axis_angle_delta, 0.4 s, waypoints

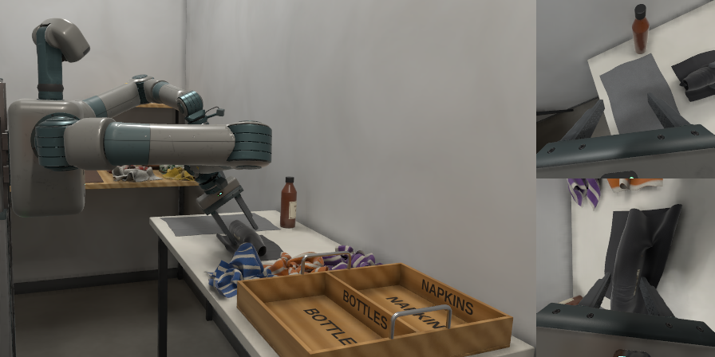R 573 -112 39, 55 -2 -84, -84 4 -55, 67. L 592 184 180, 43 0 -90, -24 -97 -11, 100. Base. Camera 32 -1506 445, 40 90 -16, 92 -40 4

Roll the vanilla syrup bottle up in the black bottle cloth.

right position: -0.2 0.1 -0.3; rotation: 0.03 0.14 -0.99 0.4; gripper: 6.2
left position: 0.0 0.0 0.0
base: 0.0 0.0 0.0
